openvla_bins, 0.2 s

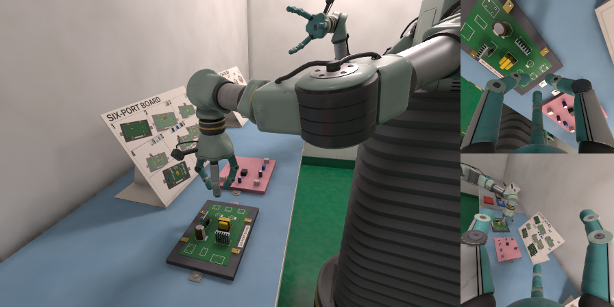R 249 -441 870, -78 37 -51, -61 -24 75, 142, tips 0 -82 147, 71 41 147, -71 41 147. L -31 84 617, 6 91 42, -87 -16 47, 30, tips 0 23 147, 20 -11 147, -20 -11 147. Base. Camera 420, -6 -91 -42

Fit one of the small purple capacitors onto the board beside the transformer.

128 128 128 128 128 128 255 128 128 128 128 128 128 128 128 128 142 115 158 126 102 116 54 128 128 128 128 128 128 128 128 128 128 128 128
